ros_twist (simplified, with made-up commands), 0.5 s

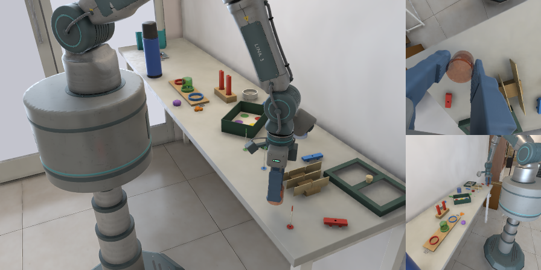R 441 -373 67, 0 -1 -100, 57 82 -1, 40. Base. Camera 35 -1042 685, 25 82 -51, 95 -32 -4

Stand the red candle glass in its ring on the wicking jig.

twist: {linear: {x: 0.001, y: 0.005, z: 0.016}, angular: {x: 0.00, y: 0.00, z: 0.00}}
gripper: {position: 0.035}
cmd_vel: {linear: {x: 0.000, y: 0.000}, angular: {z: 0.000}}
